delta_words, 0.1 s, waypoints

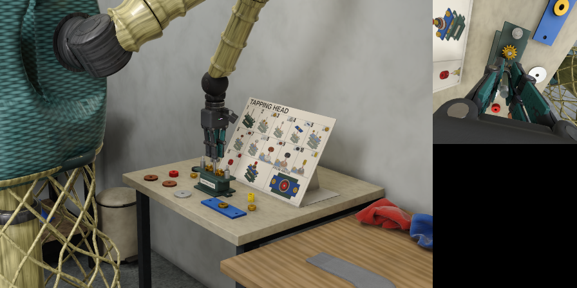R -1 573 1887, 1 100 0, -77 1 -64, 14. Base. Camera 708, 0 28 96, 100 -1 0

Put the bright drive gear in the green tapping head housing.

R down 10 tipaway 1 tipright 1 close 14 B500500500
